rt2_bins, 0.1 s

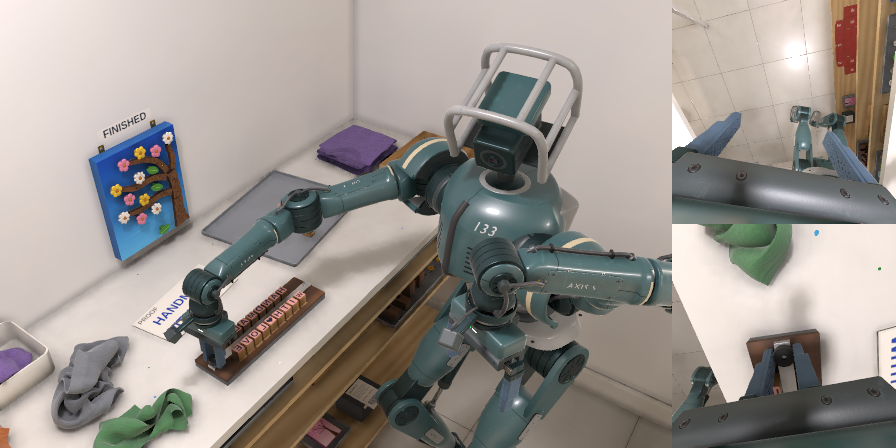R 632 -178 842, 0 0 -100, 49 -87 0, 25. L 369 348 1164, 0 0 -100, 0 -100 0, 110. Base. Camera 866 832 1927, -38 -71 -59, -88 48 -1

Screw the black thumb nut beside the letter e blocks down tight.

0 128 128 128 128 128 82 223 128 128 128 128 128 128 0 128 128 128
